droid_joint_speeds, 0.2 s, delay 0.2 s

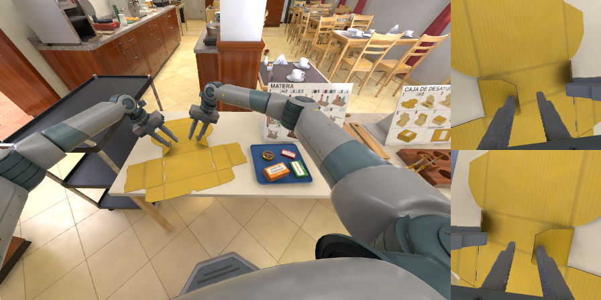R joints 77 22 -82 71 -84 70 -136, 722 -21 68, -1 45 -89, 2 -89 -45, 38. L joints 75 29 -78 75 95 -72 43, 720 95 67, 1 -44 -90, 2 -90 44, 39. Torso joints 643. Base. Head -15 48. Camera 134 -21 606, 64 -18 -75, -27 -96 0

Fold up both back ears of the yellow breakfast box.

[0.11, 0.33, -0.13, 0.77, -0.18, 0.16, 0.52, 0.61, 0.07, 0.34, -0.09, 0.73, -0.17, -0.17, 0.47, 0.61, 0.000, 0.000, 0.000, 0.00, 0.00, 0.00]
